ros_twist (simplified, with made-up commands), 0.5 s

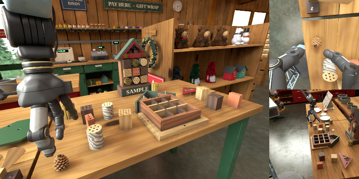R 668 395 98, -14 9 -99, 85 -50 -17, 48, tips 0 -37 175, 30 124 157, 0 34 177, -30 123 158. Base. Camera 317 434 325, 66 -67 -33, -72 -69 -5

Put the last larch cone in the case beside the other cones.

twist: {linear: {x: -0.005, y: 0.002, z: -0.109}, angular: {x: 0.00, y: 0.01, z: -0.03}}
gripper: {position: 0.048}
thumb: {thumb_x: 0.000, thumb_y: -0.002, thumb_z: 0.002}
index: {index_x: 0.000, index_y: 0.000, index_z: 0.000}
middle: {middle_x: 0.000, middle_y: 0.003, middle_z: 0.002}
ring: {ring_x: 0.000, ring_y: 0.003, ring_z: -0.002}
cmd_vel: {linear: {x: 0.000, y: 0.000}, angular: {z: 0.000}}
